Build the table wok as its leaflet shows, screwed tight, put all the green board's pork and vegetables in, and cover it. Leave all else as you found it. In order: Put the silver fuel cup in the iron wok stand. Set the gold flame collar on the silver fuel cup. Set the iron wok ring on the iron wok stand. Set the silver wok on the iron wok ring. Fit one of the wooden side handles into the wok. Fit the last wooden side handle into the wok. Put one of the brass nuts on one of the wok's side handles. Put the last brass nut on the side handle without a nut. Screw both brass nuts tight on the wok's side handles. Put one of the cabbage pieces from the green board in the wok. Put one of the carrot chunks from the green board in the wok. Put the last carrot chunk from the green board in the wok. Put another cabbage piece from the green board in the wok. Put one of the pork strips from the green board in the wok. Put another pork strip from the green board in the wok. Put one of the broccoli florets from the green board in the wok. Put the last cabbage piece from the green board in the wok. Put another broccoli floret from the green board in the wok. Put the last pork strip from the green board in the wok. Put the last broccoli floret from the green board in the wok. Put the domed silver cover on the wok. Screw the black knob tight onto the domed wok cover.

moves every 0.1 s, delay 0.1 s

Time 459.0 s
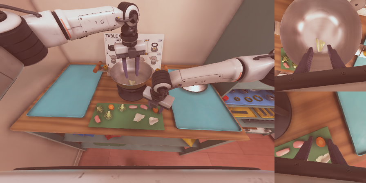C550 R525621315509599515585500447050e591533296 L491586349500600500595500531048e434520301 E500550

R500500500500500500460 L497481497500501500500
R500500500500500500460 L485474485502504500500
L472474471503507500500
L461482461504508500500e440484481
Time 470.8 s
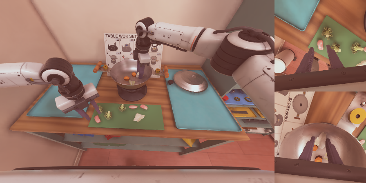C550 R502596363494599512523513403037e560528302 L445608300500600500579500561043e377529270 E500550

L500506500
R500500500 L500513499
L500523499
R500498500 L499529500
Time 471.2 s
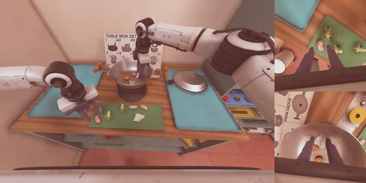C550 R502597363494599512522513403040e560528302 L445610300500600500579500561043e377530271 E500550

R500487499 L499526500
R501475497500499500500 L500517500
R502469496 L500508499
R502471496e500482498
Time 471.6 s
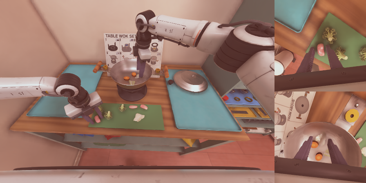C550 R503589363494599512522513403051e561526302 L444621300500600500579500561040e377534272 E500550

R501482498
R500494499
hold
hold
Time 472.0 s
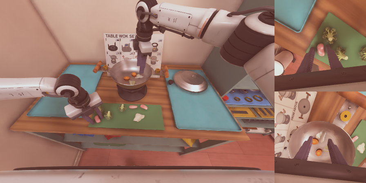C550 R503583362494599512523513404051e561521301 L444621300500600500579500561040e377535272 E500550

hold
R500492498500500500493 L500500500500500500461
R502484492500501500500
R506479475499506503500
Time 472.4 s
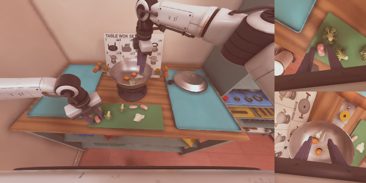C550 R503581361494599512522513403050e561520301 L444621300500600500579500561040e377535272 E500550

R509481457499512506500
R512488446498515508500
R512497440497516508500 L500499500
R511506439496517509500 L500492500
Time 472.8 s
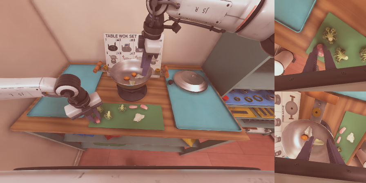C550 R507574342487598513504513401044e578515298 L444621300500600500579500561019e377535272 E500550

R510516442496517509500e544504482 L500481500
R508534456495516508500 L500465501
R505550471495516508500 L499452500e499478495
R502559486494515508500 L499444500e499474494
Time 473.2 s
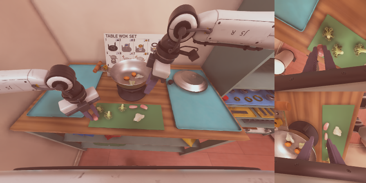C550 R511584321478597513478508403044e597517291 L444610300500600501579499561019e376531271 E500550

R499556495495513508500 L501441501
R499542498497508505500 L504442505
R500527499 L508445512
R500513500 L517457526
